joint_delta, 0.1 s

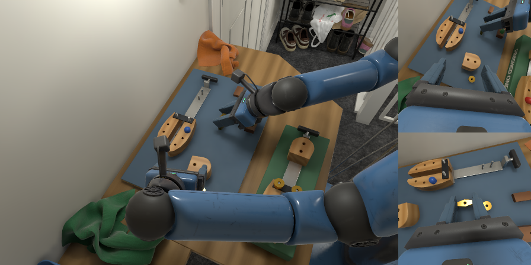R joints -45 0 98 -34 -66 -129, 493 31 54, 71 -2 -70, -2 -100 0, 36. L joints 26 12 93 47 -109 93, 504 247 110, 17 -68 -71, -97 -24 0, 84. Torso joints 803. Base. Camera 320 488 672, 28 -51 -82, -91 -40 -6

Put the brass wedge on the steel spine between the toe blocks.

R500500504501496497494 B500500500
